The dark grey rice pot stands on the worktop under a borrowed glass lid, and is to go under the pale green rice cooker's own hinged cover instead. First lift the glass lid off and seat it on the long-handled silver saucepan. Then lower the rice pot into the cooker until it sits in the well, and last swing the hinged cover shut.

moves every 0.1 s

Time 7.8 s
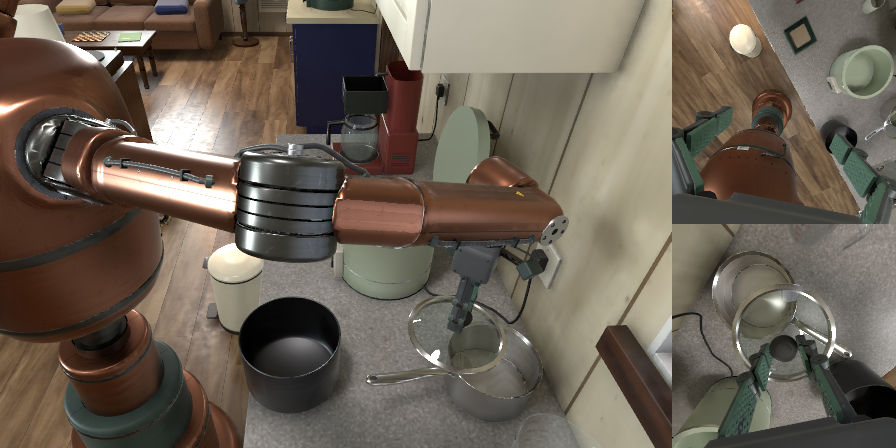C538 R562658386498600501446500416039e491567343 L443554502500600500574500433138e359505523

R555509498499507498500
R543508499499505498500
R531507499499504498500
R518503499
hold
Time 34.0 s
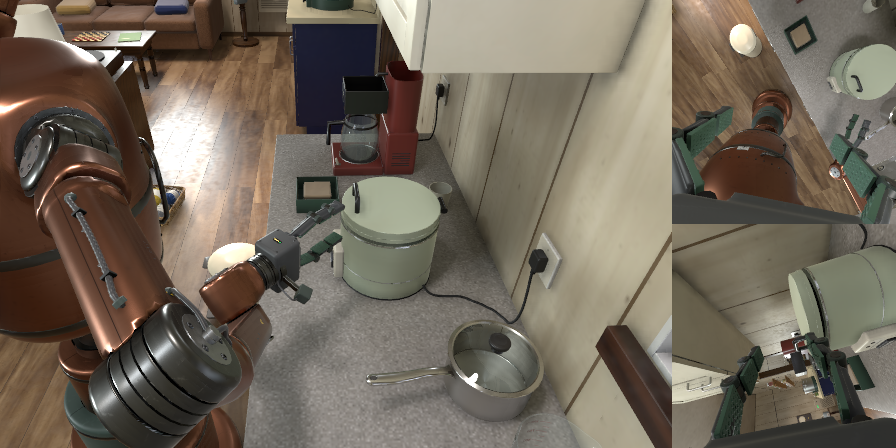C538 R502644433566504575496600499068e463593311 L443554502500600500574500433138e359505523

done
